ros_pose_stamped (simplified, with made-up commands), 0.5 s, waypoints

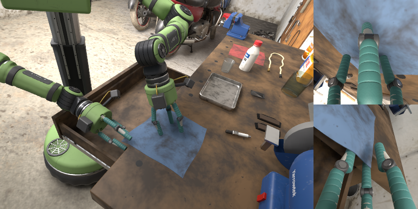R 553 217 878, 70 70 -14, 20 0 98, 32. L 542 350 902, 37 30 -88, -68 -56 -48, 59. Camera 859 169 1315, -69 27 -68, 24 96 13
right_pose: {position: {x: 0.5534, y: 0.2166, z: 0.8778}, orientation: {x: 0.337, y: 0.675, z: 0.622, w: 0.209}}
right_gripper: {position: 0.0323}
left_pose: {position: {x: 0.5422, y: 0.3504, z: 0.9019}, orientation: {x: -0.876, y: 0.415, z: -0.108, w: 0.220}}
left_gripper: {position: 0.0594}

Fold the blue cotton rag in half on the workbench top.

right_pose: {position: {x: 0.5543, y: 0.2178, z: 0.8787}, orientation: {x: 0.337, y: 0.676, z: 0.622, w: 0.209}}
right_gripper: {position: 0.0093}
left_pose: {position: {x: 0.5402, y: 0.3507, z: 0.8988}, orientation: {x: -0.877, y: 0.416, z: -0.103, w: 0.218}}
left_gripper: {position: 0.0597}
